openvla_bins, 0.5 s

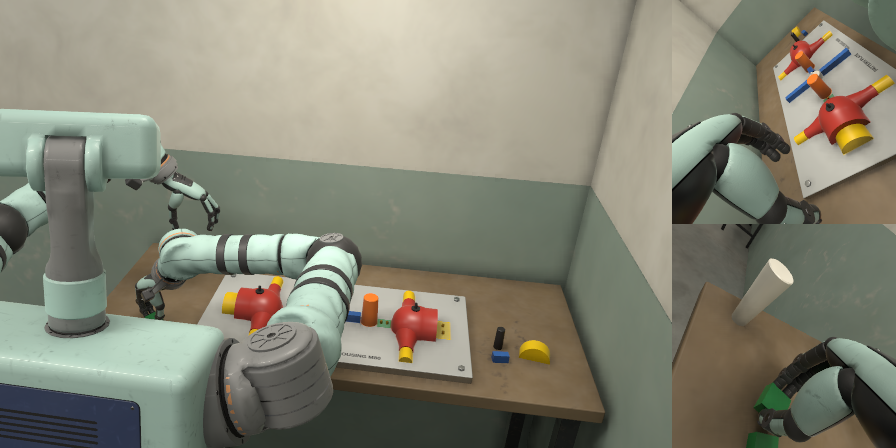R -364 183 1223, -4 89 45, -75 -33 57, 20, tips 13 23 104, 17 55 105, 3 56 105. L -293 2 1262, -5 89 45, -99 2 -14, 56, tips 13 -6 104, 18 -73 105, 3 -75 105. Base. Camera 760, 4 -89 -45

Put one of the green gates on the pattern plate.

206 104 120 128 165 148 17 128 128 128 128 128 128 128 128 128 121 170 116 132 66 94 162 128 125 128 128 132 128 128 134 128 128 128 128
